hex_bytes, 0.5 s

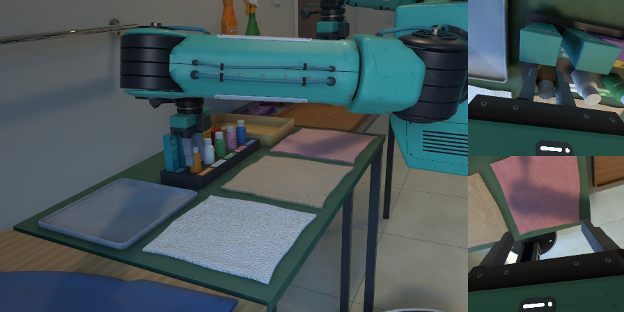R 270 185 1269, 0 100 0, 57 0 82, 110. L -118 361 1022, 0 100 0, 48 0 88, 28. Base. Camera 1173, -2 33 94, 100 6 0

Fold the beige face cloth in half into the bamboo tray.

8008008008008008000008008008007FB7FE7E39C0800800800
